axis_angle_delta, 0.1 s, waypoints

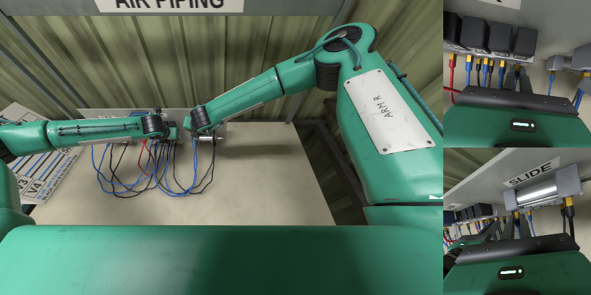R 602 132 165, 49 32 -81, -1 -93 -38, 13. L 602 245 113, 49 -1 -87, 0 -100 1, 11. Base. Head 0 53. Camera 127 2 670, 60 0 -80, 0 -100 0

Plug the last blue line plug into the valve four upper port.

right position: 1.2 0.0 0.0; rotation: 0.06 -0.92 -0.38 0.5; gripper: 0.0
left position: 1.2 0.0 0.0; rotation: -0.11 -0.95 0.29 0.5; gripper: 0.0
base: 0.1 0.0 0.0
head: 0.8 0.3
